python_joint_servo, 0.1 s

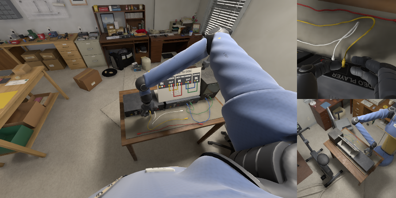R joints 95 28 -121 122 -72 -19 84, 607 -141 80, 15 -13 -98, -14 98 -16, 22, tips 0 -23 158, 15 22 160, -15 22 160. Torso joints 776. Base. Camera 134 -22 809, 65 -15 -75, -23 -97 0
arm.servo_j([1.664, 0.485, -2.111, 2.134, -1.248, -0.337, 1.468])
arm.gripper.move(0.022)
arm.move_thumb(0.000, -0.023, 0.158)
arm.move_index(0.015, 0.022, 0.160)
arm.move_middle(-0.015, 0.022, 0.160)
torso.move(0.776)
base.move(0.000, 0.000, 0.000)

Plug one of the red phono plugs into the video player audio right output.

arm.servo_j([1.687, 0.493, -2.102, 2.200, -1.212, -0.345, 1.310])
arm.gripper.move(0.023)
arm.move_middle(-0.015, 0.021, 0.160)
base.move(0.000, 0.000, 0.001)
